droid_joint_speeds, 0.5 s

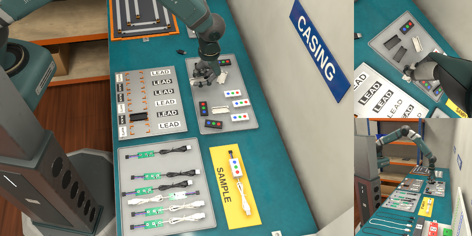R joints 70 55 83 41 1, 256 -494 56, -19 56 -80, 26 -76 -60, 0, tips 43 59 112, 20 42 63, 5 46 118. Torso joints 682. Base. Camera -434 -565 846, 56 11 -82, 18 -98 -1

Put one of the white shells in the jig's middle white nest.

[0.13, -0.55, 1.06, -0.50, -0.05, 1.00, 0.000, 0.000, 0.000, 0.000, 0.000, 0.000, 0.000, 0.000, 0.000, 0.000, 0.000, 0.000, 0.000]
